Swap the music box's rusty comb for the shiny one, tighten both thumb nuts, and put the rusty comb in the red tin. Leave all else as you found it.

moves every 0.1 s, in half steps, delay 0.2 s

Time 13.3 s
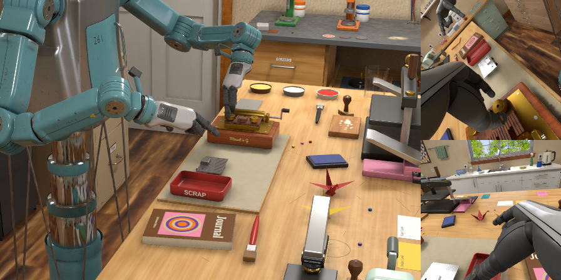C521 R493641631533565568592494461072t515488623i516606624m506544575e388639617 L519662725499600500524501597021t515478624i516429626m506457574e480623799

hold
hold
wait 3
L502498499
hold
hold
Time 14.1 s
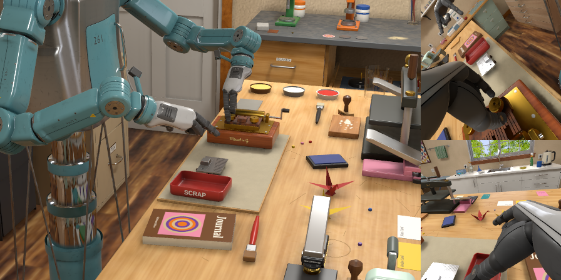C521 R493641631533565568592494461072t515488623i516606624m506544575e388639617 L519664725500600500524501597021t515478624i516429626m506457574e480624799

hold
Lt500495500i500506500
hold
Li500506499
Lt500496500i500506499
Li500503500
Lt499500500i500501500
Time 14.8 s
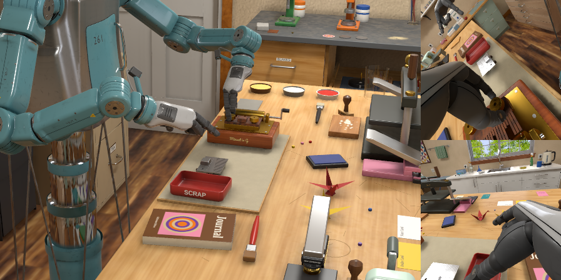C521 R493641631533565568592494461072t515488623i516606624m506544575e388639617 L519664725500600500524501597012t516473624i516435625m506457574e480624799

Lt500496499i501505499m500500499
Lt500490498i501510497m500500497
Lt501488497i502513496
Li501512496m500500497
Lt501487497i502513496m500500497
Lm500500497
Lm500500497
Lt501489497i501511497m500500497
Lt500494498i500507498m500500497
Lt500495499i500506499m500500497
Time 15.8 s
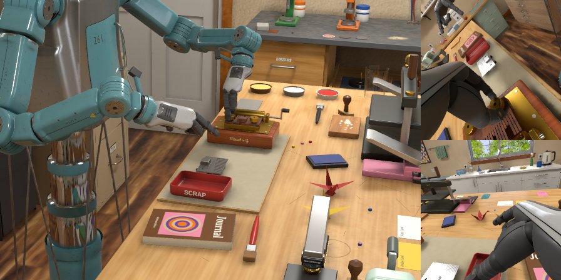C521 R493641631533565568592494461072t515488623i516606624m506544575e388639617 L519664725500600500524501597010t516472624i516436625m506456568e480624799

Lm500499498
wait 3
Lt501493499i501507498
hold
Li501508498
Lt500493498
Lm500500499
Lt500492498
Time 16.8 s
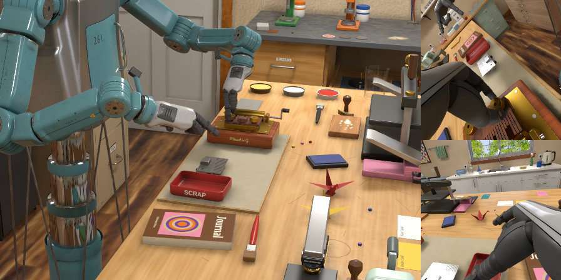C521 R493641631533565568592494461072t515488623i516606624m506544575e388639617 L519664725500600500524501597011t516472624i515436626m506456564e480624799

Lt501493498i501507498m500500501
Lt500504500i500496500m500500503
Lt499505500i502495500m500500504
Lt493503500i507497500
Lt487498500i512502500m500500502
Lt485494500i514506500m500500502
Lt490492500i510508500m500500502
Lt499490500i502509499
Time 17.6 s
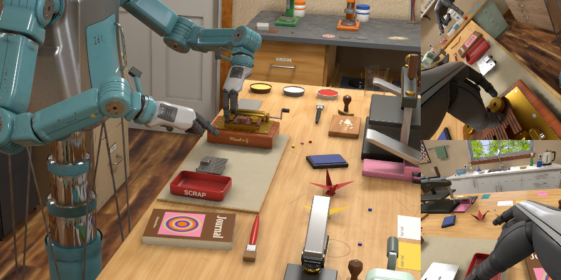C521 R493641631533565568592494461072t515488623i516606624m506544575e388639617 L519664725500600500524501597015t506475624i525433626m506456568e480624799

Lt507487499i494513497m500500501
Lt511486499i492514496m500500501
Lt512492500i494510497
Lt511492499i494509497m500500501
Lt511492498i493509496
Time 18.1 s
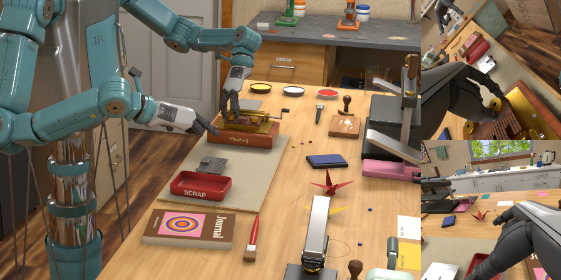C521 R493641631533565568592494461072t515488623i516606624m506544575e388639617 L519664725500600500524501597001t503466625i529443625m506456570e480624799

Lt512491497
Lt512490496i493510495
Lt513488496i494510495
Lt512487496i494511495
Lt511486496i496513496
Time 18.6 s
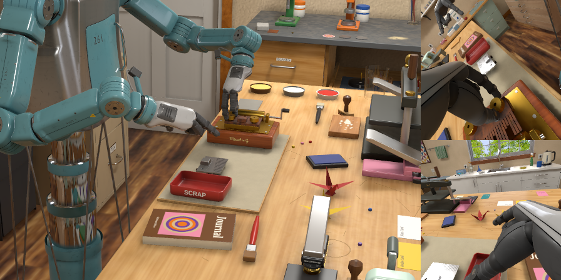C521 R493641631533565568592494461072t515488623i516606624m506544575e388639617 L519664725500600499524501597008t508470625i523439626m506456571e480624799

hold
Lt503501500i497498500
Lt502505500i499495500
Lt501505500i499495500
Lt496503500i504497500
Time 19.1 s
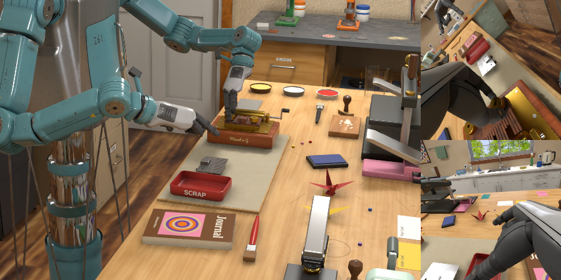C521 R493641631533565568592494461072t515488623i516606624m506544575e388639617 L519664725500600499524501597012t517473625i515435626m506456571e480624799

Lt488500500i510501500
Lt484495500i515505500
Lt485492500i513507500
Lt494491499i506508499
Lt504488499i497511498
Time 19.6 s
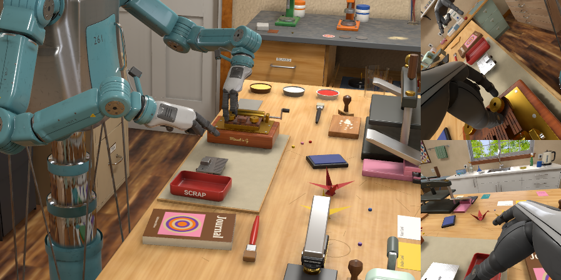C521 R493641631533565568592494461072t515488623i516606624m506544575e388639617 L519664725500600500524501597014t504474625i528434626m506456571e480624799

Lt510486498i492514496
Lt512491500
Lt511492499
Lt512492499i495509497
Lt512491498i494509496
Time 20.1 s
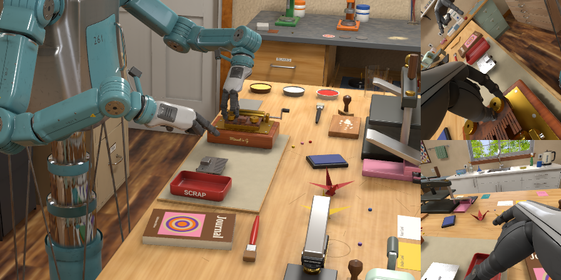C521 R493641631533565568592494461072t515488623i516606624m506544575e388639617 L519664725500600499524501597002t503466625i528442625m506456571e480624799

Lt512490497i493510496
Lt512489496i493510495m500500501
Lt512488495i493511495
Lt512486495
hold
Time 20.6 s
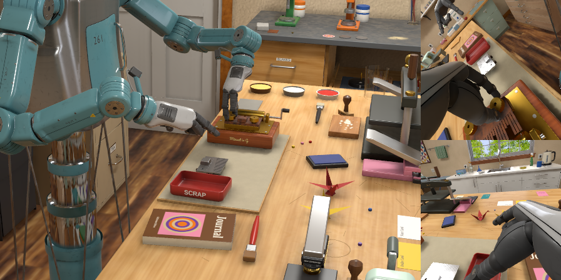C521 R493641631533565568592494461072t515488623i516606624m506544575e388639617 L519664725500600499524501597009t509471625i521438626m506456571e480624799

Lt504501500i498499500
Lt502503500i498496500
Lt501505500i498495500
Lt498504500i501496500
Lt491502500i508499500
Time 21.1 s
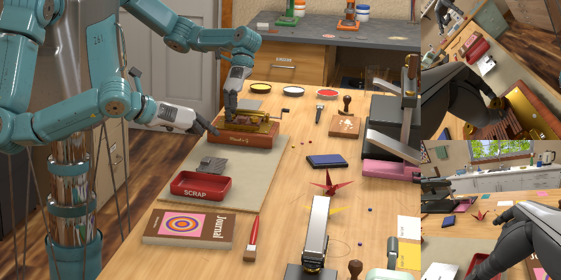C521 R493641631533565568592494461072t515488623i516606624m506544575e388639617 L519664725500600499524501597014t517474625i515434626m506456572e480624799

Lt485497500i514503500
Lt484493500i515507500
Lt491491500i509508500
Lt500489500i500510499
Lt508486499i493513497
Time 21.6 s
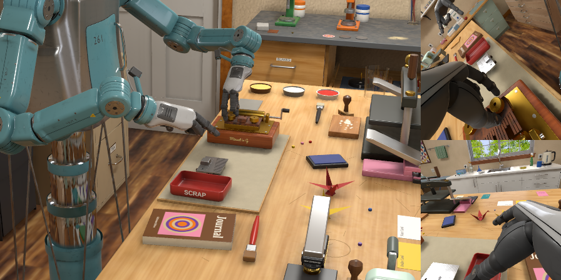C521 R493641631533565568592494461072t515488623i516606624m506544575e388639617 L519664725500600500524501597012t501473625i531436626m506456572e480624799

Lt511486498i492514496
Lt512492499i495509497
L500500500i495509496
Lt512492498i494509496
Lt512491497i493509495
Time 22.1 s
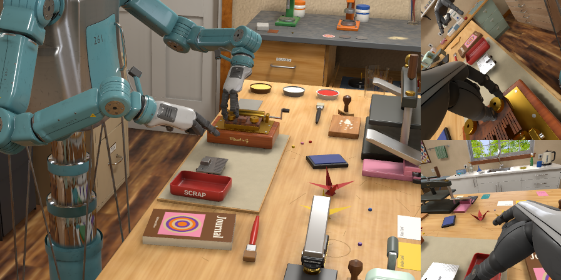C521 R493641631533565568592494461072t515488623i516606624m506544575e388639617 L519664725500600499524501597002t503466625i528442626m506456572e480624799

Lt513490496i493510495
Li493511495
Lt511487496i494512496
Lt510486496
hold
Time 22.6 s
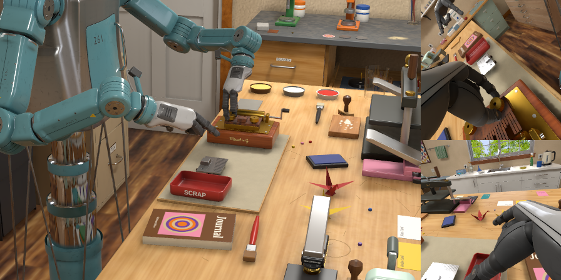C521 R494641631533565568592494461072t515488623i516606624m506544575e388639617 L519664725500600499524501597009t511471625i520437625m506456572e480624799

Lt503502500i499498500
Lt502505500i499495500
Lt500505500
Lt494503500i505497500
Lt487499500i512501500
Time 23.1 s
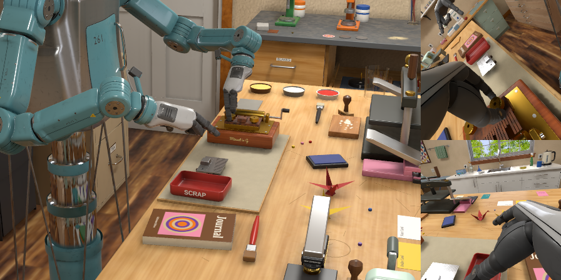C521 R493641631533565568592494461072t515488623i516606624m506544575e388639617 L519664725500600499524501597015t517474625i515433626m506456572e480624799

Lt483494500i515506500
Lt487492500i511508500
Lt496491499i503509499
Lt506488499i496512498
Lt511486498i493514496
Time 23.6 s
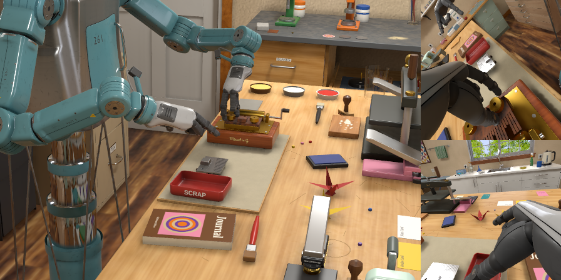C521 R493641631533565568592494461072t515488623i516606624m506544575e388639617 L519664725500600500524501597009t499471625i531438626m506456572e480624799

Lt512492499i494510497
hold
Lt512492499i494509496
Lt511491498i493509496
Lt512490497i493510495
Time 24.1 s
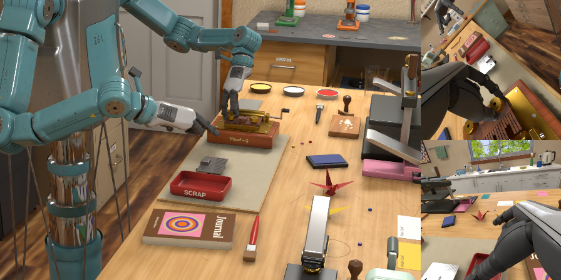C521 R493641631533565568592494461072t515488623i516606624m506544575e388639617 L519664725500600499524501597003t504467625i528442626m506456572e480624799

Lt512489496i493511495
Lt512488495i494512495
Lt511486495i495513495
Li498513496
Lt503501500i498499500
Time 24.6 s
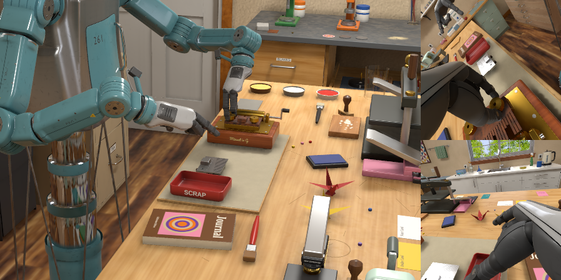C521 R493641631533565568592494461072t515488623i516606624m506544575e388639617 L519664725500600499524501597010t513471625i518437626m506456572e480624799

Lt501504500i499496500
Lt501505500i499495500
Lt497504500i503497500
Lt490501500i509499500
Lt484496500i514504500
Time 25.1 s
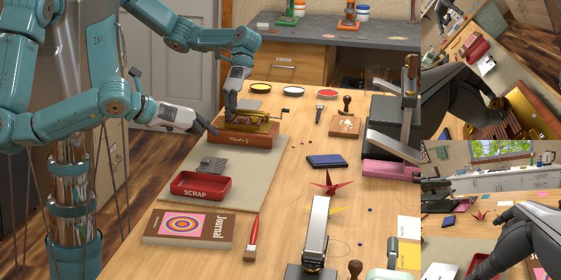C521 R493641631533565568592494461072t515488623i516606624m506544575e388639617 L519664725500600499524501597016t517475625i515432626m506456572e480624799

Lt484492500i514507500
Lt492491500i507508500
Lt502489499i499511498
Lt510486498i493514496
Lt511487498i493513496
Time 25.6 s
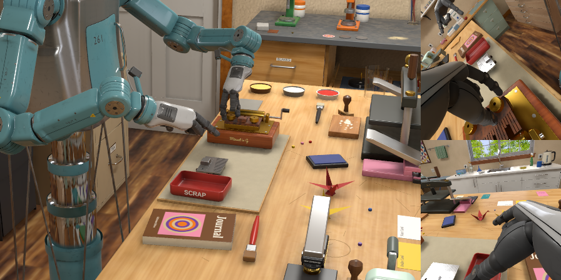C521 R493641631533565568592494461072t515488623i516606624m506544575e388639617 L519664725500600500524501597006t499469625i531439626m506456572e480624799

Lt511493500i494509497
Lt512493499
Lt513492498i494509496
Li493510495
Lt512489496i493510495
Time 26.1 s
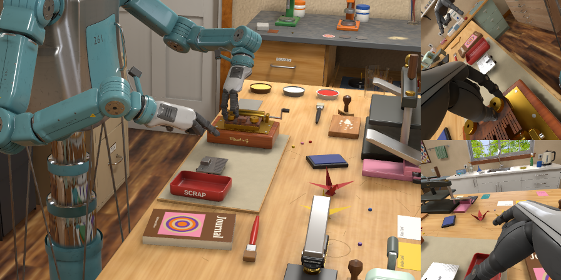C521 R493641631533565568592494461072t515488623i516606624m506544575e388639617 L519664725500600499524501597004t504467625i527441626m506456572e480624799

Lt512488496i494511495
Lt511487496i495512496
Lt510486496
hold
Lt502503500i498497500
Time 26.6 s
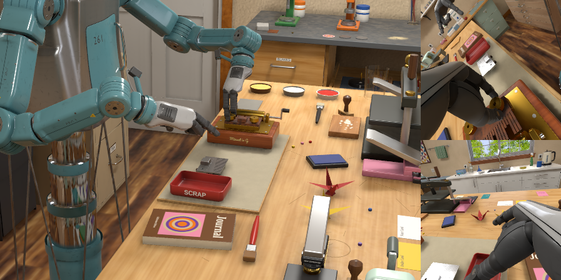C521 R494641631533565568592494461072t515488623i516606624m506544575e388639617 L519664725500600499524501597010t514471625i517437626m506456572e480624799

Lt501506500i498495500
Lt499505500i500495500
Lt493503500i506498500
Lt486498500i513502500
Lt484494500i515507500
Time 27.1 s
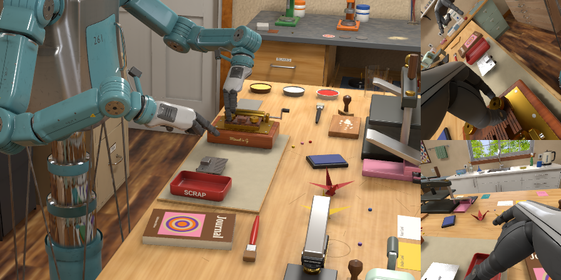C521 R493641631533565568592494461072t515488623i516606624m506544575e388639617 L519664725500600500524501597017t516476625i515432626m506456572e480624799

Lt489492499i511508499
Lt498490499i502510498
Lt507487499i495512497
Lt511486498i492514496
Lt512492499i494509497
